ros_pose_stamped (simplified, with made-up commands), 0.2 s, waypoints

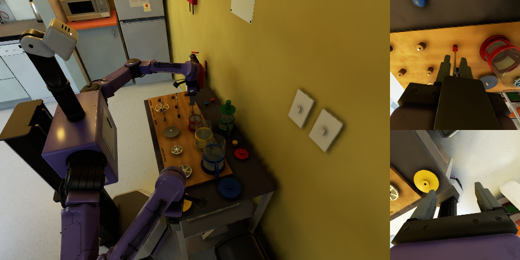R 329 -371 118, 0 0 -100, -35 -94 0, 81. L 566 270 98, 0 0 -100, -25 -97 0, 22. Base. Camera 322 -675 818, 18 69 -70, 96 -29 -3
right_pose: {position: {x: 0.3288, y: -0.3706, z: 0.1178}, orientation: {x: -0.984, y: 0.176, z: 0.001, w: 0.001}}
right_gripper: {position: 0.0806}
left_pose: {position: {x: 0.5664, y: 0.2697, z: 0.0979}, orientation: {x: -0.992, y: 0.128, z: 0.000, w: 0.001}}
left_gripper: {position: 0.0218}
base: {forward: 0.0000, left: 0.0000, turn_left: 0.000}

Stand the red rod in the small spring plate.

right_pose: {position: {x: 0.3284, y: -0.3704, z: 0.1177}, orientation: {x: -0.984, y: 0.175, z: 0.001, w: 0.001}}
left_pose: {position: {x: 0.5665, y: 0.2697, z: 0.0978}, orientation: {x: -0.992, y: 0.128, z: -0.001, w: 0.001}}
left_gripper: {position: 0.0000}
base: {forward: 0.0001, left: 0.0000, turn_left: 0.000}
